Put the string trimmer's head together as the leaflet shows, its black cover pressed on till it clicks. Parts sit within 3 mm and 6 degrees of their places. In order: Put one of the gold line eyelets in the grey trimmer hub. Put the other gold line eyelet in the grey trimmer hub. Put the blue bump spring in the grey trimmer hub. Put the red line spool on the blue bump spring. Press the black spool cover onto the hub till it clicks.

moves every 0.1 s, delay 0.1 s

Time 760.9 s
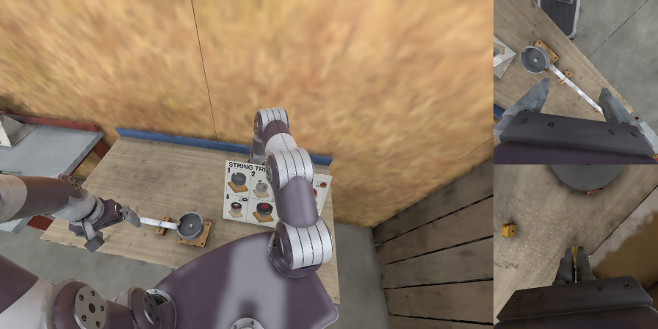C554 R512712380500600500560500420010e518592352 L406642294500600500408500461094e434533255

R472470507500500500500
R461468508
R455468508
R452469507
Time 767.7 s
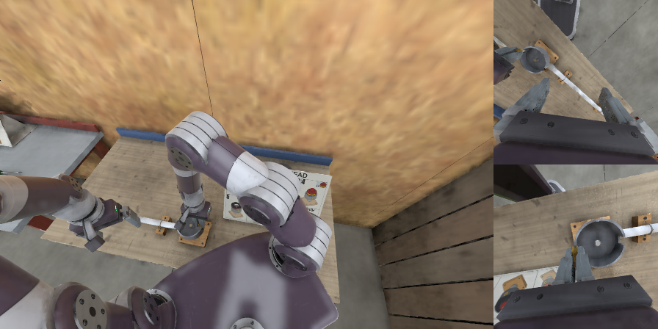C554 R455686312497599483402500519010e478564310 L407642294500600500408500461094e434533256

R501505499
R501503501
R501501502
R502502501504500499500
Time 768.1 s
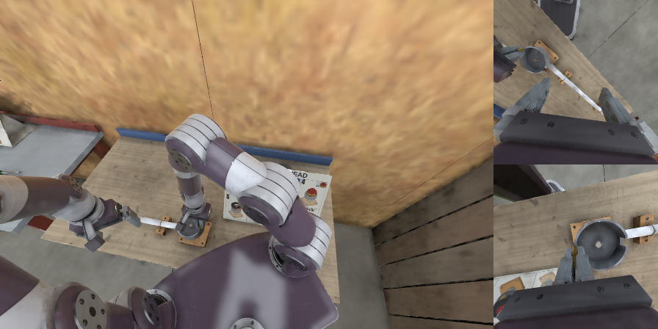C554 R455688312496598483402500519010e478566310 L407642294500600500408500461094e434533256

R502503501509500498500
R502504501511500498500
R502505501510500498500
R502505501508500499500
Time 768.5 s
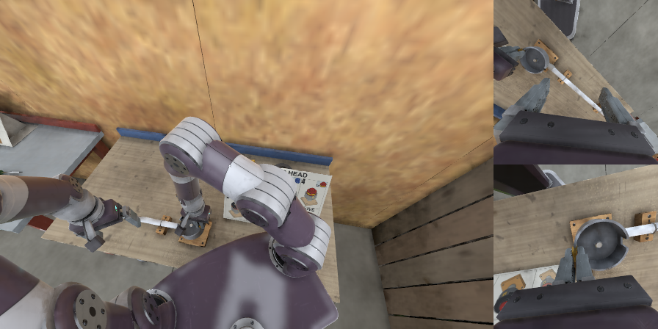C554 R455689312499600494402500518010e475565307 L407642294500600500408500461094e434533256

R501506500505500500500
R501506500
R502506501
R502505501
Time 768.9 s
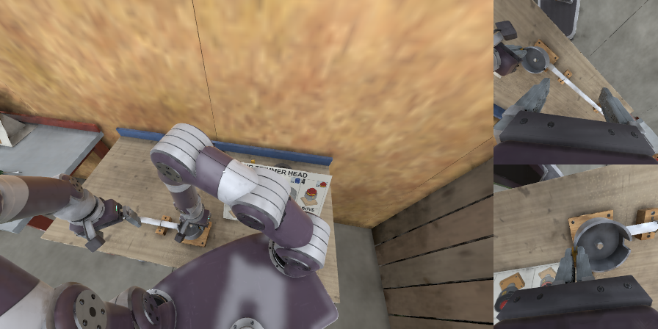C554 R455691311499600500402499518010e472567305 L407642294500600500408500461094e434533256

R502505501
R502504501
R502502501
hold
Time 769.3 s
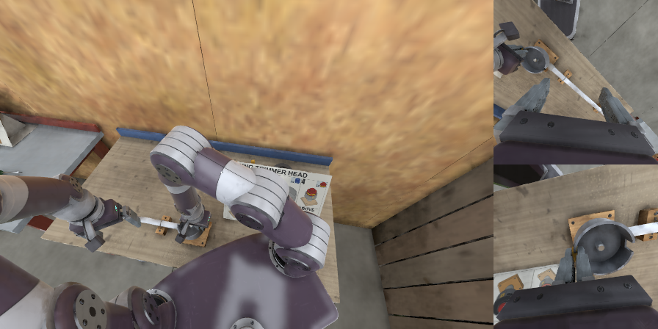C554 R455693311499600500402499518010e472568305 L407642294500600500408500461094e434533256

hold
R501500500
hold
hold
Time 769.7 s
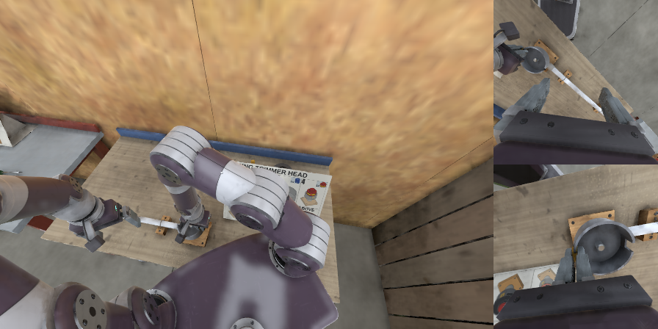C554 R455693311499600500402499518010e472568305 L407642294500600500408500461094e434533256

hold
R501499500
hold
hold
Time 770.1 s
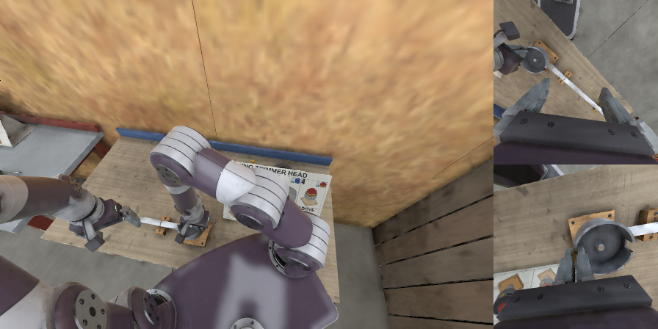C554 R455693311499600500402499518010e472568305 L407642294500600500408500461094e434533256

hold
R501499499500500500516
hold
hold
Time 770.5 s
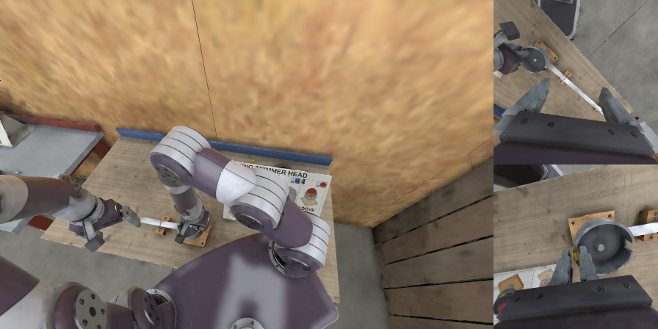C554 R455693311500600500402500518026e472568304 L407642294500600500408500461094e434533256

R501500500
R501499500
R502491500
R502480501500501500500
R504469506500504500500
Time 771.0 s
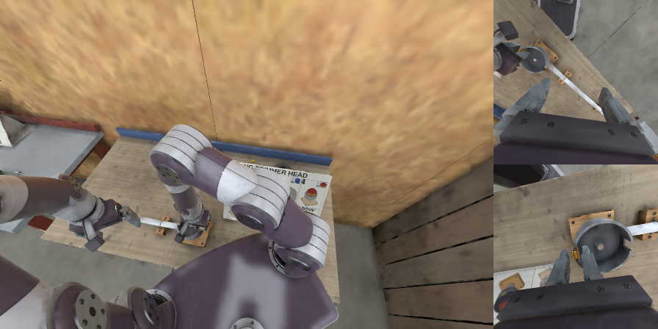C554 R455690311499600500402500518026e472567304 L407642294500600500408500461094e434533255

R506462513500508500514
R510458522500512499500
R512457529500514499500
R516458534500514499500
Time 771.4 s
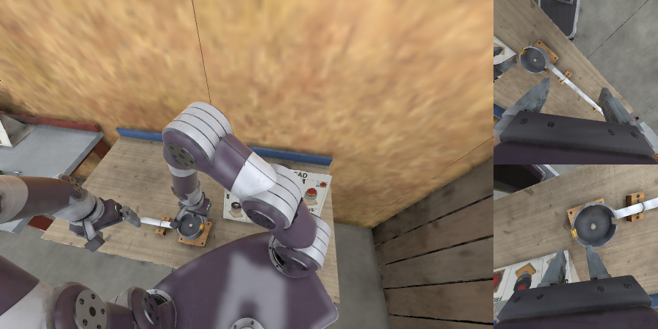C554 R458672320499600500406500534040e485552305 L407642294500600500408500461094e434533256

R518460537500514500500
R522463539500514499500
R524466540500514499500
R527469541500514499500
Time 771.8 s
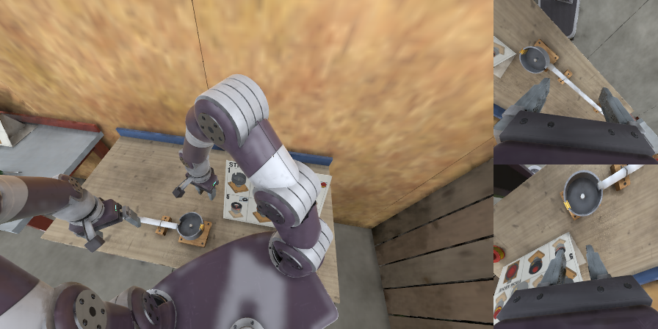C554 R466657336499600499414500552040e498544308 L406642294500600500408500461094e434533256

R530472541500515499500
R532478541501515499500
R535482542501514499500
R538488541501514499500
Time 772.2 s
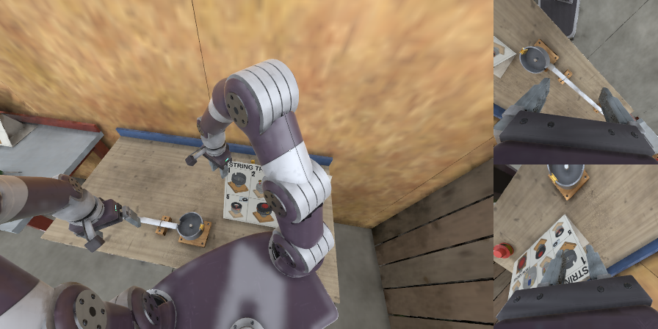C554 R477648351499600499425500567040e506542311 L406642294500600500408500461094e434533255

R541492541500515499500
R543499539500514499500
R544504537501514499500
R545510534501514499500
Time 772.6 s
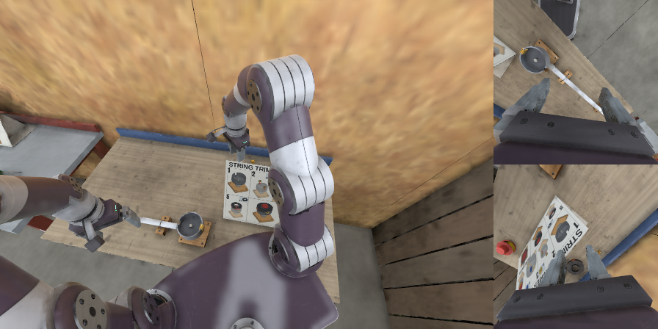C554 R495646369499600499443500582040e516544320 L406642294500600500408500461094e434533255

R546514532501514499500
R546519529501515499500
R546523527501515499500
R545527524501514499500
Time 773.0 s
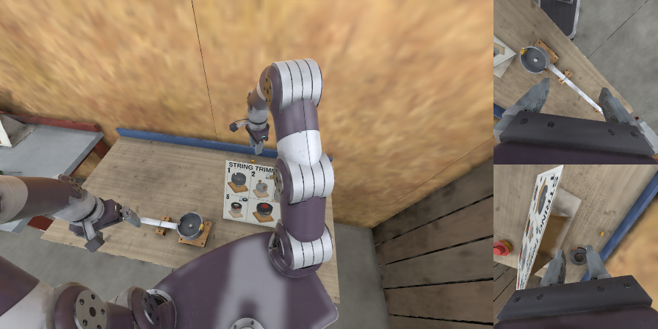C554 R512652380499600499459500591040e521548328 L406642294500600500408500461094e434533255

R545531521501514499500
R543533518501514499500
R542535516501514499500
R541537513501514499500
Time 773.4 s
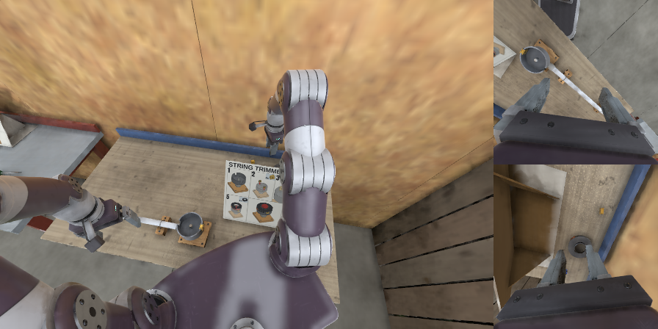C554 R532667390499600499480501598040e532561340 L406642294500600500408500461094e434533255

R538537511501514500500
R530531507501511500500
R522523504501508499500
R512514501
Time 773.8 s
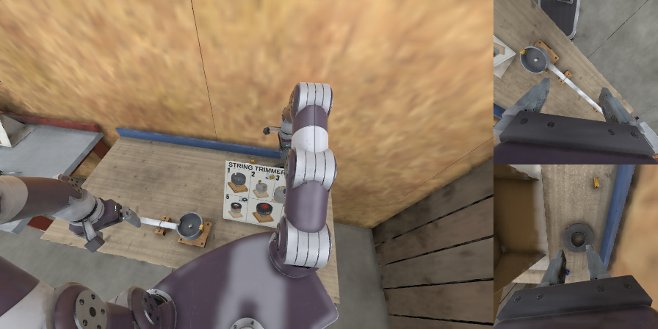C554 R544679393499600499495501600040e539570346 L406642294500600500408500461094e433533255

R504505499501502499500
hold
hold
hold
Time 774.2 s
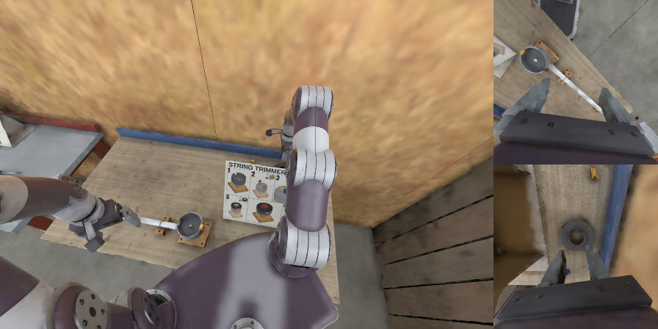C554 R546682394500600500498500600040e541573347 L406642294500600500408500461094e434533255

hold
hold
R499499498
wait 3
B501503502
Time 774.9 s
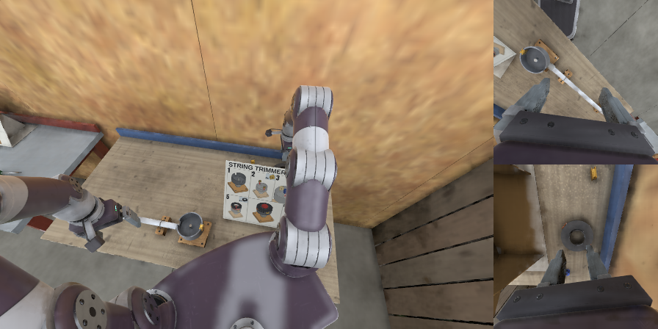C554 R546682394500600500498500600040e541573347 L406642294500600500408500461094e434533255

B506512512
B512525524
B515533531
B514531529
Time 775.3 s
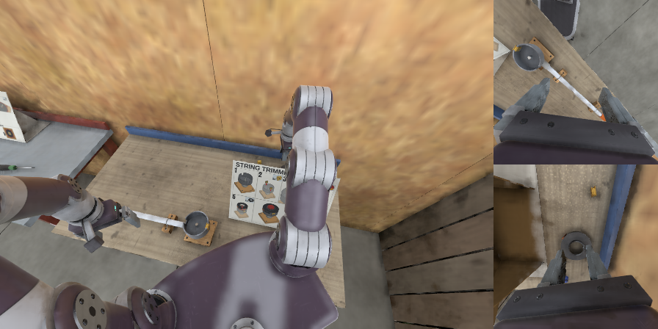C554 R544682393499600500498500600040e538572347 L405642294499600500408499461094e431533255

B509520520
hold
hold
hold
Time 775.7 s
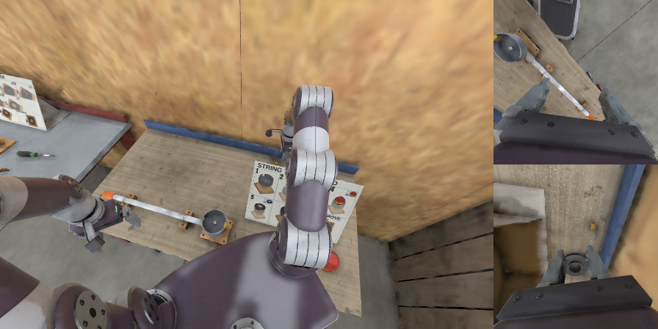C554 R548681393501600500498500600040e544572347 L408643294501600500408501461094e438533255

hold
hold
R493498500
hold
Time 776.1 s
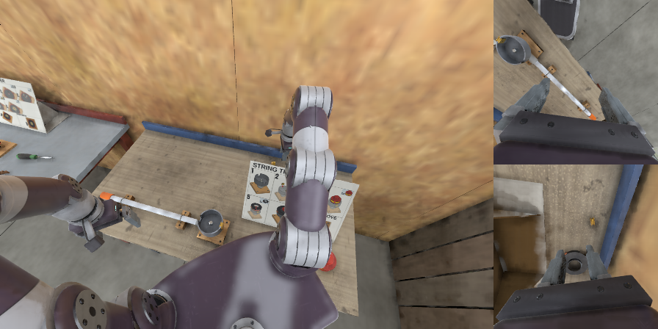C554 R546682394500600500498500600040e541573347 L406642294500600500408500461094e434533255

hold
hold
hold
R496505506
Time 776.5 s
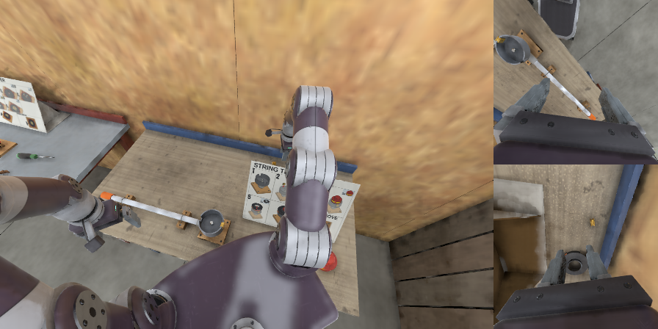C554 R545682394500600500498500600040e540573347 L406642294500600500408500461094e433533255

R491512515
R488521523
R488528526
R490534523
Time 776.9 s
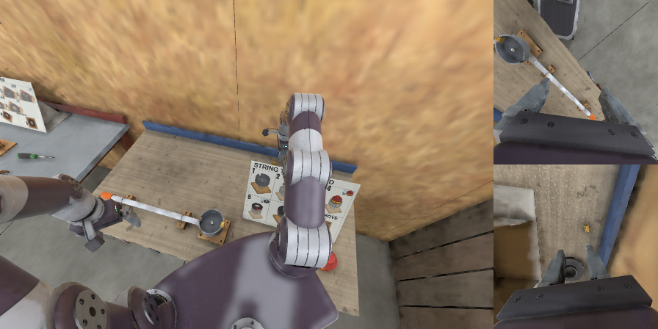C554 R542690402500600499498501600040e538584352 L406642294500600500408500461094e434533255

R492536518
R496530510
R498522503
R499511499
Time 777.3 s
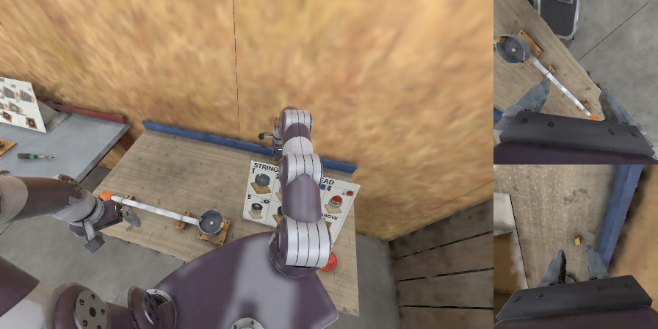C554 R539703407500600499498501600040e537599356 L406642294500600500408500461094e434533255

hold
hold
hold
hold
R499508501
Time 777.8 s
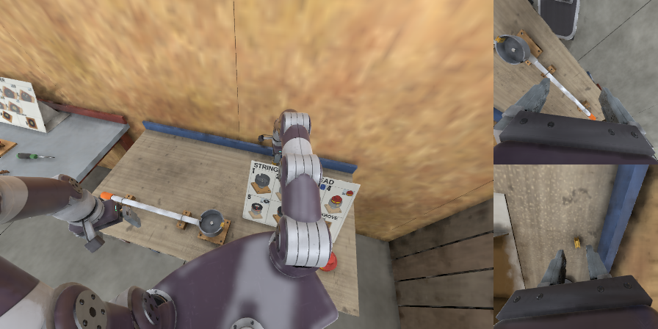C554 R539704407500600500498500600040e537600356 L406642294500600500408500461094e434533255

R498518502
R499524501
R500523500
R500519499
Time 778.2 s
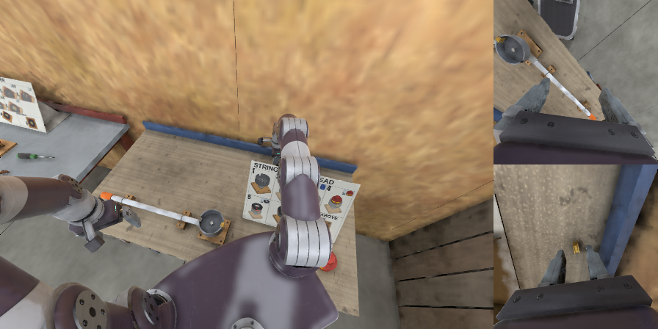C554 R539712408500600499498501600040e537609357 L406642294500600500408500461094e434533255

R500513499
R500506499
hold
hold
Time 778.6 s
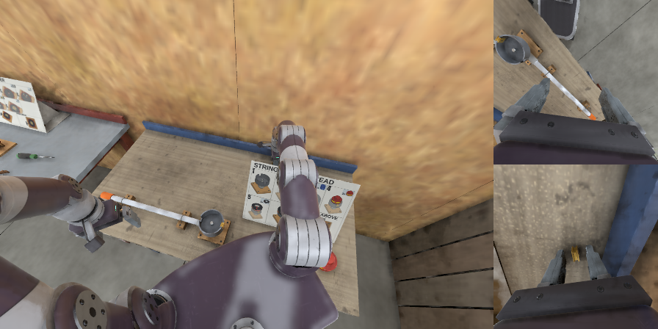C554 R539717408500600500498500600040e537613357 L406642294500600500408500461094e434533255

hold
hold
R499499499
hold
R499498499
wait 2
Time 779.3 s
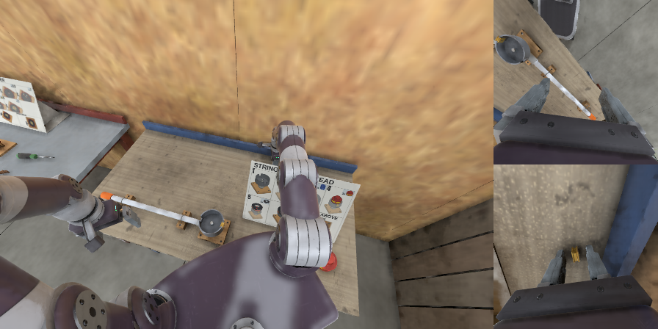C554 R539717408500600500498500600040e537613357 L406642294500600500408500461094e434533255

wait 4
R500499499500500500460
hold
hold
hold
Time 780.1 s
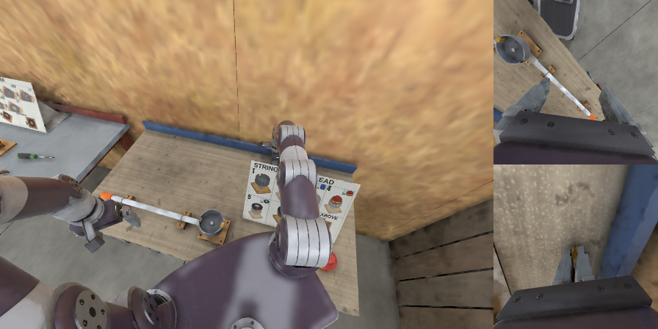C554 R539717408500600500498500600010e537613357 L406642294500600500408500461094e434533255

R500493499
R499482499
R493474497500497500500
R482470493500492500500
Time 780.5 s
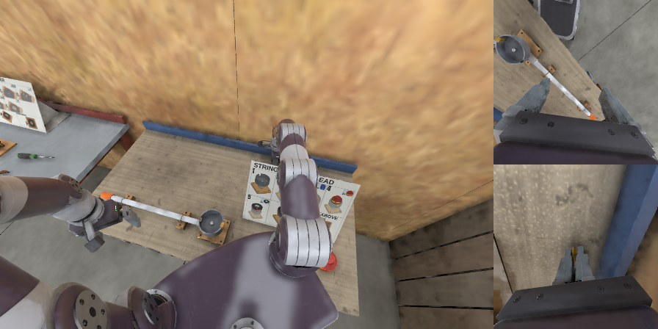C554 R538713408500600500498500600010e536606356 L406642294500600500408500461094e434533255

R469470488500488500500
R459472484499487500500
R454475480499486500500
R453477477499485500500
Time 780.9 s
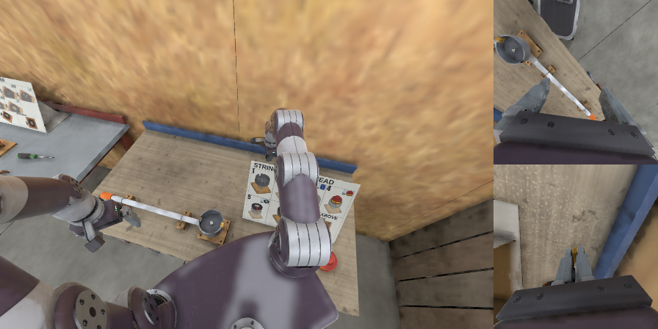C554 R525701404500600501481499598010e527592354 L406642294500600500408500461094e434533255

R453479474499484500500
R454481472499485500500
R455482469499485500500
R456482467499485501500
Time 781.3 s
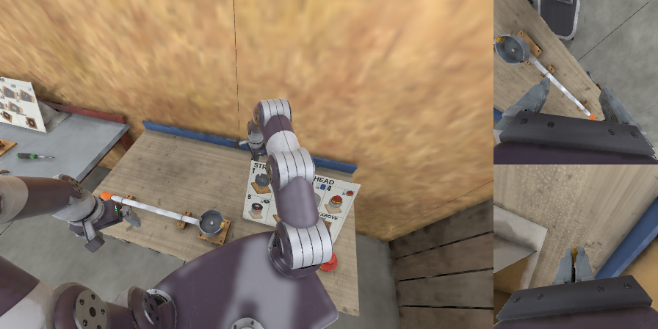C554 R506693393501600501460500592010e514581349 L406642294500600500408500461094e434533255

R457483465499485501500
R459484465500485500500
R460485462499485500500
R462485461499485501500
